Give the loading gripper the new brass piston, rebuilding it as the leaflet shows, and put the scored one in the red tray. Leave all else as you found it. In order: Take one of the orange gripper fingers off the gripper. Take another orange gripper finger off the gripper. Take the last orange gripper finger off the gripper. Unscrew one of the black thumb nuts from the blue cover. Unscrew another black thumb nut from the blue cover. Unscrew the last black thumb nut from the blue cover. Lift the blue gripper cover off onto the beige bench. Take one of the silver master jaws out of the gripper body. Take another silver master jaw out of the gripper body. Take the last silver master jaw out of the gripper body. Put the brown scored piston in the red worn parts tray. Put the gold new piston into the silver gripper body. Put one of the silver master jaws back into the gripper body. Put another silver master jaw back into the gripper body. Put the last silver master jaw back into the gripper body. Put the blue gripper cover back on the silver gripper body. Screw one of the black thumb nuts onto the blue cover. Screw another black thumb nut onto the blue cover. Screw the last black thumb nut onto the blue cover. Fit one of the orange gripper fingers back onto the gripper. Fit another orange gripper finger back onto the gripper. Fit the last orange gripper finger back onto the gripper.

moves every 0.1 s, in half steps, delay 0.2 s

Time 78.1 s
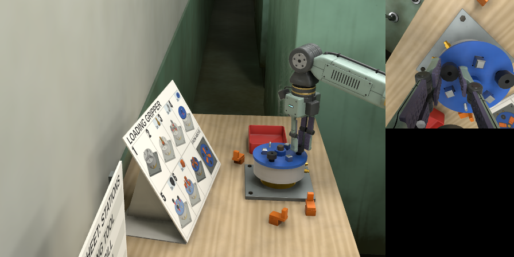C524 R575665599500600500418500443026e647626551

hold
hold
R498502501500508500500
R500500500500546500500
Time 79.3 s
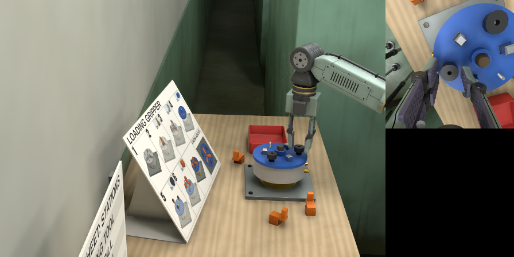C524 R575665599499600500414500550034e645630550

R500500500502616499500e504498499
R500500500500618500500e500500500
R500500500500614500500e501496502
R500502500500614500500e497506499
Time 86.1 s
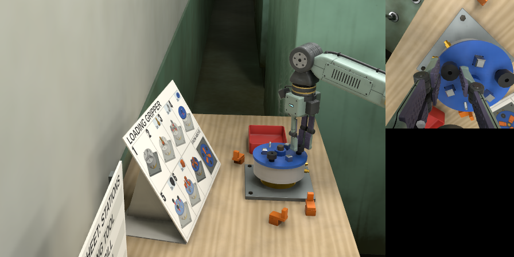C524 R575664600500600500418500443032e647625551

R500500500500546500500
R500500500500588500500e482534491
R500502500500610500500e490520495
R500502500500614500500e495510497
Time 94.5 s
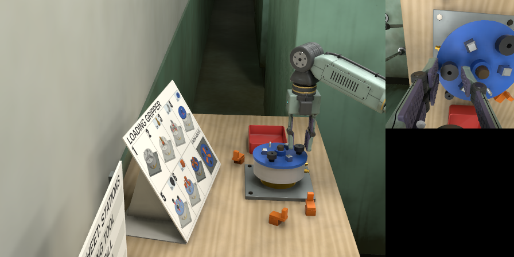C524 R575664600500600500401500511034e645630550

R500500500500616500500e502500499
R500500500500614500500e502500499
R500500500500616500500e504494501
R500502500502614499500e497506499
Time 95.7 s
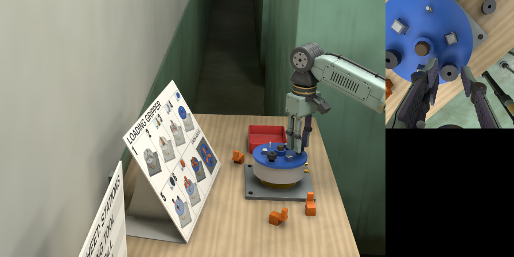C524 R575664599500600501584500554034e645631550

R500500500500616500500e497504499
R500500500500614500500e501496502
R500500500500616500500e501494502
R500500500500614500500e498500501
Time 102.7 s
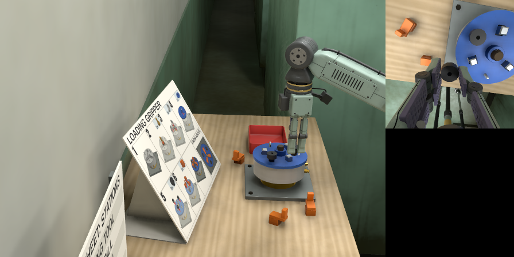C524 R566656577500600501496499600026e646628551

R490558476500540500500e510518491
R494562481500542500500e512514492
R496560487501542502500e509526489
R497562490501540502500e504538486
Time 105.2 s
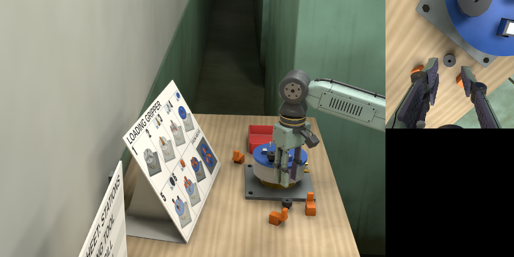C524 R562672569500600500585500553034e648634548

R492452521500540500500e479484513
R491456524500540500500e475484514
R487464531500540500500e471488515
R485470538500540500500e469490516
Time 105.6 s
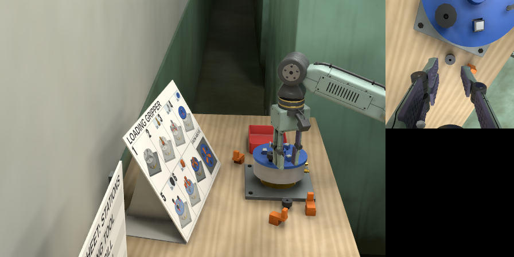C524 R561662572500600501596500527034e644631550

R482482543500540500500e467494517
R483494545499540498500e467498517
R482508548500540500500
R483516545500540500500
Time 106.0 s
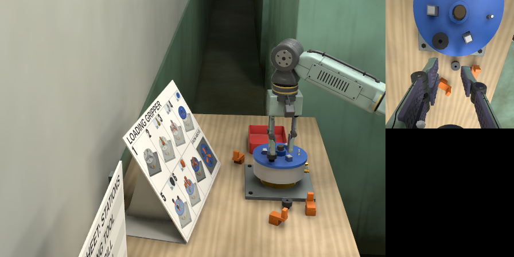C524 R558657579500600501600500501034e638629553

R486522536500534500500
R491522524500526500500e490504503
R495514512500514500500e501494502
R499504504500506500500e504492501
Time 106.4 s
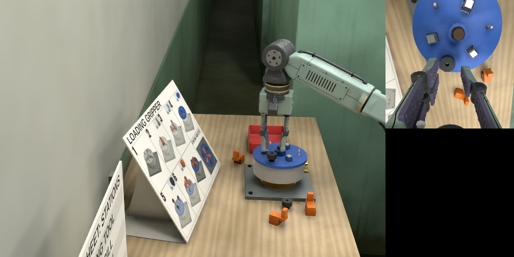C524 R555659588500600500597500474034e632631556

hold
hold
R499510498
R499518498500502500500
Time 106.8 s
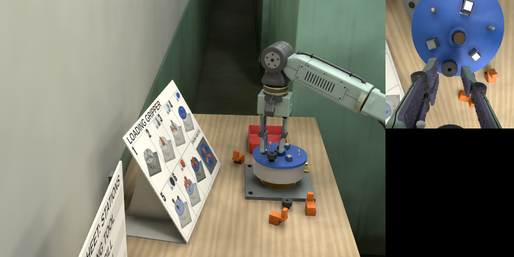C524 R554661590500600500595500467034e632630556

R499522498
R500518500
hold
hold
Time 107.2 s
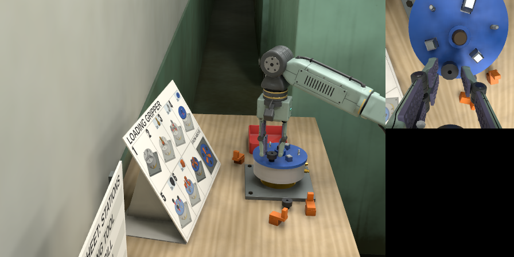C524 R554664590500600500594500467034e632632555

R500500500
R500500500500500500483
hold
hold
hold
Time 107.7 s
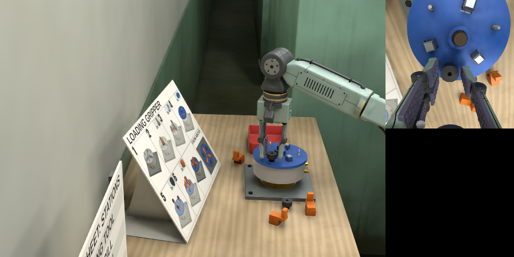C524 R554665590500600500594500467032e632633555

hold
hold
hold
hold
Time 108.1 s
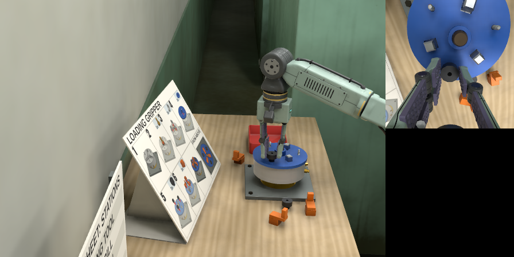C524 R554665590500600500594500467026e632633555

hold
hold
R500500500500456500500e507486502
R500500500501414502500
R500500500501392502500e514470506
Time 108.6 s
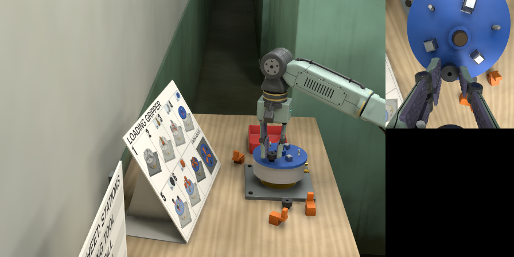C524 R554665590500600500594500467026e632633555

R500500500500392500500
R500498500500392500500
R500498500498390501500e502496499
R500498500498392501500
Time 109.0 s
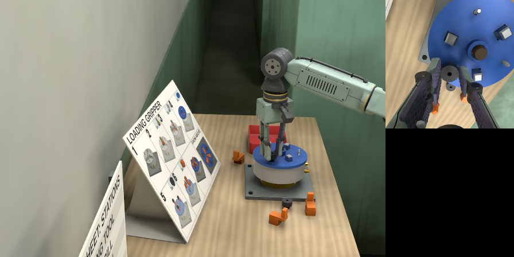C524 R554665590500600501595500532026e635628556

R500498500498390501500e498502501
R500498500498390501500
R500498500498392501500e500502500
R500498500498390501500
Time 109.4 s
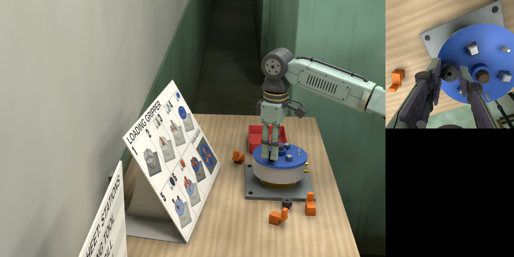C524 R554665590500600500536500593026e635627556

R500498500498392501500
R500498500498392501500e498500501
R500498500498390501500
R500498500500392500500e498500501
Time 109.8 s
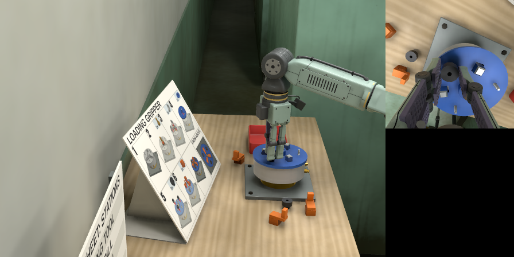C524 R554665590500600500459500591026e635626556

R500498500500390500500e496502501
R500496500500392500500
R500496500498390501500e496502501
R500496500498392501500
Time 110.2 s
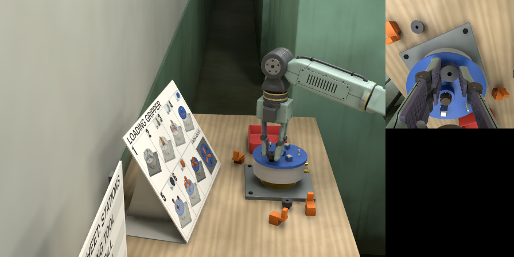C524 R554665590500600500411500546026e635627556

R500496500500392500500e499496503
R500496500500392500500e501494502
R500496500500396500500
R501496502500436500500
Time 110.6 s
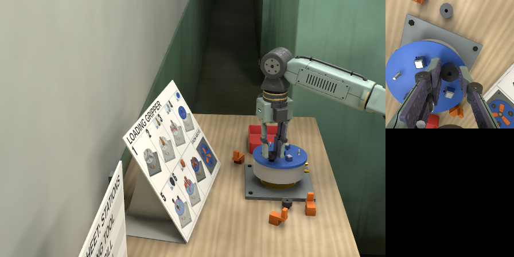C524 R554665590500600500408500461026e635626556

R501496502500474500500
R500496500500496500500
hold
R500496500500500500514
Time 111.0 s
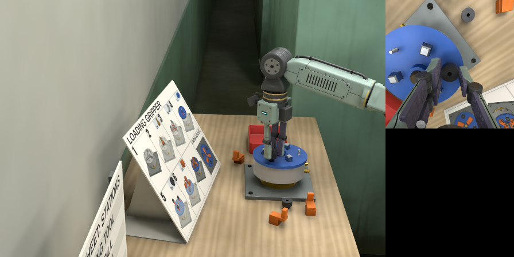C524 R554665590501600500430500429026e635625557

R500496500500500500508
hold
hold
R500502500500508500500
R500502500500546500500
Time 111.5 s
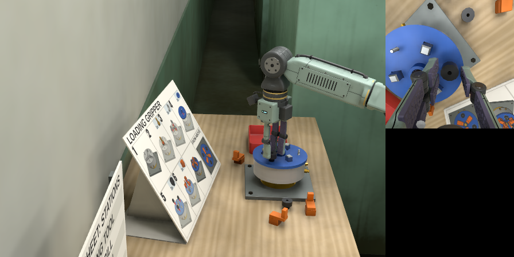C524 R554665590500600500430500429034e635625557

R501500502500588500500
R501500502500610500500
R500502500500614500500e489530493
R499502498500614500500e497512497
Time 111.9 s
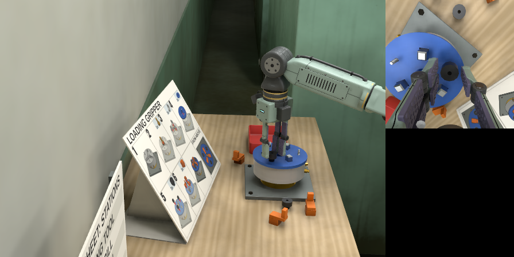C524 R554665590500600500416500445034e634628556

R500500500500614500500e500498500
R500500500499616498500e498504501
R500500500499614498500e503496501
R500502500502616499500e502500499
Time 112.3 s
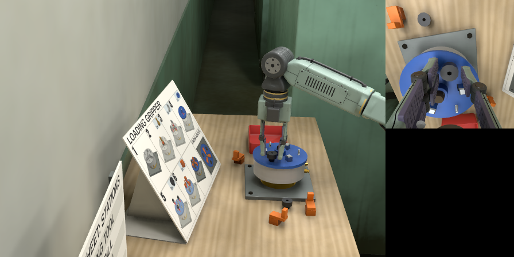C524 R554665590499600499406499534034e633631555

R500500500502616499500e499502498
R500500500500616500500e502498499
R500500500500614500500e500500500
R502500499500614500500e500500500
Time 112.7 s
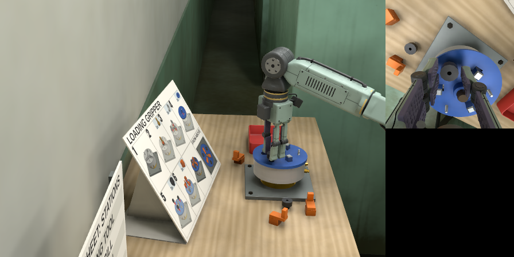C524 R554665590499600500451500587034e633632555

R500500500500614500500e500500500
R500500500500616500500e496506499
R500500500499618498500e501496502
R500502500500614500500e498500501
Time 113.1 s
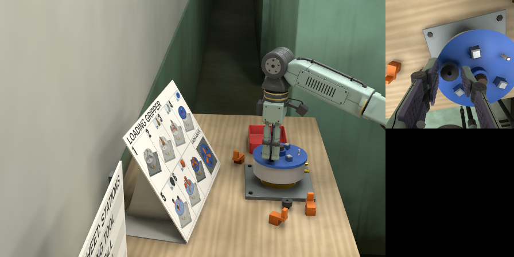C524 R554665590499600500539500592034e633632555

R500500500500614500500e498502501
R500500500502614499500e501496502
R500500500500616500500e498500501
R500500500500614500500e500498500
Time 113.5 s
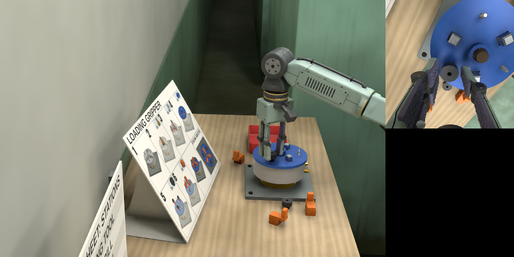C524 R554665590500600500590500543034e633632555

R500502500500614500500e498498501
R500500500500616500500e496502501
R500500500500614500500e501496502
R500500500500616500500e498500501
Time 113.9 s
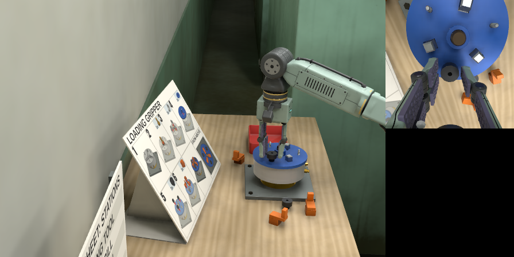C524 R554665590500600501593500462034e633632555

R500500500500616500500e496508499
R500500500502616499500
R500500500500610500500e493514498
R500500500500572500500
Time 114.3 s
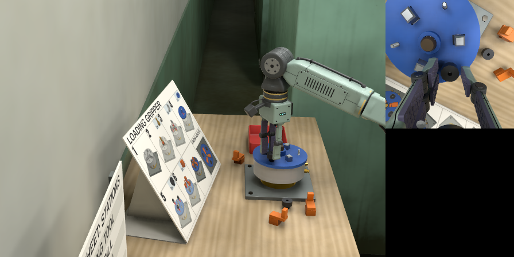C524 R554665590500600500527500404034e632632555

hold
R500502500500504500500e501494502
R498500501500500500483
hold
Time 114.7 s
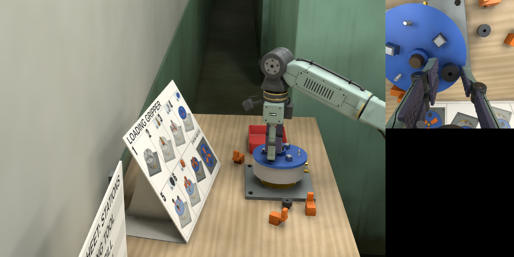C524 R554665590500600500475500403034e631635555

hold
hold
hold
hold
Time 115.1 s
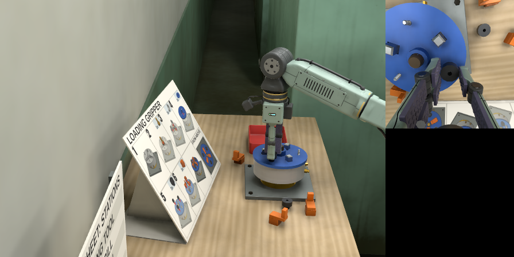C524 R554665590500600500475500403027e632634555

R500500500500492500500
R500500500500454500500
R500500500500412500500e509480503
R501500502500390500500
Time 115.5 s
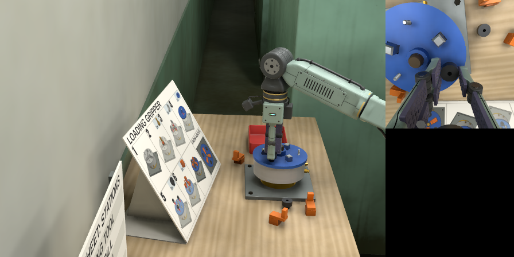C524 R554665590500600500476500403026e632634555

R501500502500388500500e513468507
R501500502500384500500
R501500502500384500500
R501500502498386501500e503494501
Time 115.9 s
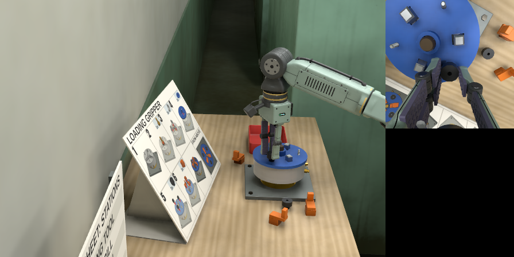C524 R554665589500600500544500410026e634629556

R501498502498384501500
R501498502500386500500e497504499
R501498502500384500500
R501498502500384500500e498502501
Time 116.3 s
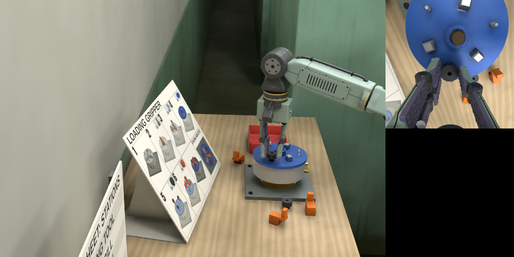C524 R554665590500600500592500462026e635626556

R500498500500384500500
R498498501500386500500e500500500
R498498501500386500500e497504499
R498498501498382501500
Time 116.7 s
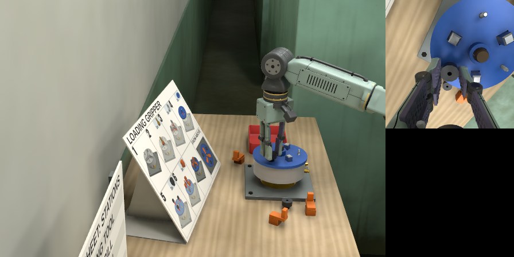C524 R554665590500600501586500551026e635626556

R500498500498382501500e498502501
R500498500498384501500
R500498500498386501500e497504499
R500498500498386501500
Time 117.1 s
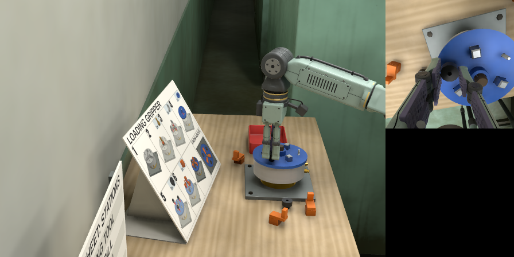C524 R554665590500600500530500595026e635627556

R500498500498384501500e501496502
R500498500498386501500e498502501
R500496500498384501500
R500496500498386501500e496502501
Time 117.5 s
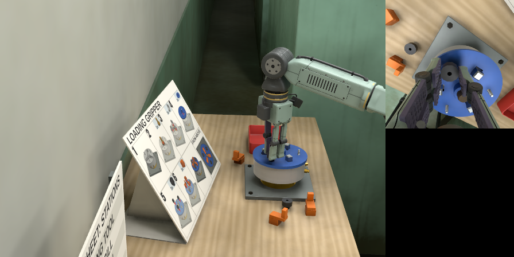C524 R554665590500600500452499588026e635626556

R500496500498386501500
R500496500500386500500e499496503
R500496500500386500500e499496503
R500496500500386500500
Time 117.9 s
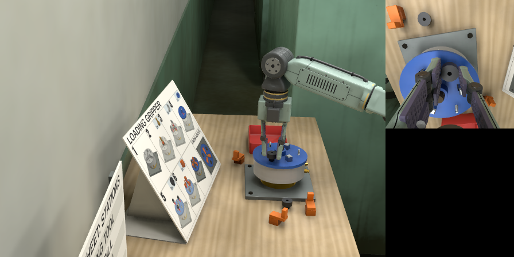C524 R554665590500600500401500514026e635627556

R500496500500390500500e499492504
R500496500500428500500
R500496500500472500500
hold
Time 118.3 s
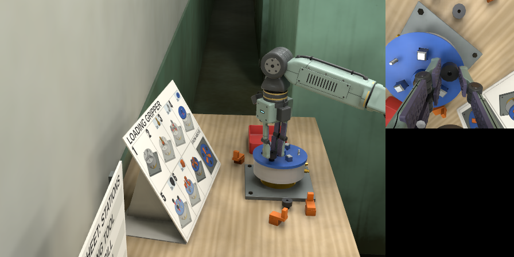C524 R554665590500600500422500438026e635626556

hold
R500496500500500500514
R500496500500500500508
hold
